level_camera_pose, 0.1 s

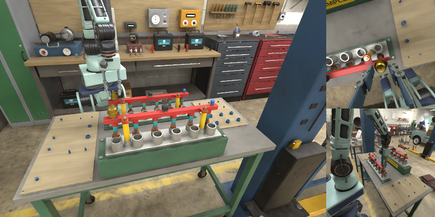R -242 390 768, -1 100 1, -96 0 -26, 41. Base. Camera 567, 1 54 84, 100 -3 0
R439598442499600501404500474041 B500500500

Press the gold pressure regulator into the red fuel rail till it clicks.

R440591442499600500404500474041
